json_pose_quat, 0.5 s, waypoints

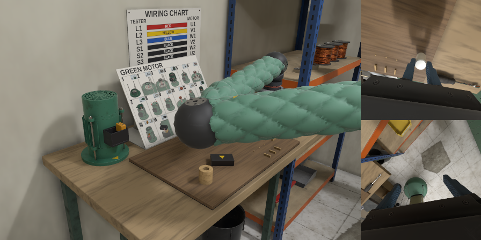R 686 -277 1133, 0 0 -100, 0 -100 0, 110. L 589 348 879, 0 0 -100, 52 -85 0, 28. Base. Camera -301 958 1296, 89 -27 -38, -29 -96 0
{"right": {"position": [0.686, -0.277, 1.133], "rotation": [0.001, 1.000, 0.000, -0.001], "gripper": 0.110}, "left": {"position": [0.589, 0.348, 0.879], "rotation": [0.002, -0.962, -0.271, 0.001], "gripper": 0.028}, "base": [0.000, 0.000, 0.000]}

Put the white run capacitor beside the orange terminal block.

{"right": {"position": [0.686, -0.276, 1.133]}, "left": {"position": [0.578, 0.539, 0.941], "rotation": [0.000, -0.965, -0.263, 0.002], "gripper": 0.000}}
